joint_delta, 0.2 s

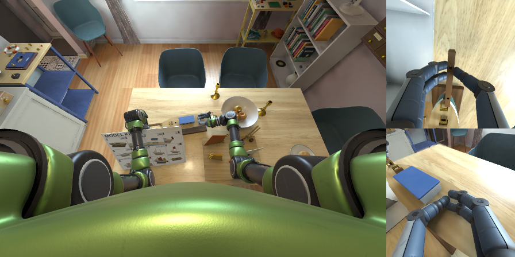R joints 3 7 68 67 -92 4, 555 -49 892, 55 67 -49, 77 -64 0, 0, tips 0 -10 144, 12 4 146, -12 -3 140. L joints 16 -2 98 5 -60 171, 492 337 887, -6 0 -100, 99 15 -6, 6, tips 0 11 145, 12 -12 146, -12 -12 146. Torso joints 749. Base. Head 0 66. Camera 90 3 1732, 41 0 -91, 0 -100 0

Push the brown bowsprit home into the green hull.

R502502488493503496500t500501499i500500500m500513506 L497491509493500505494t500469481i500525487m500526485 B500500500
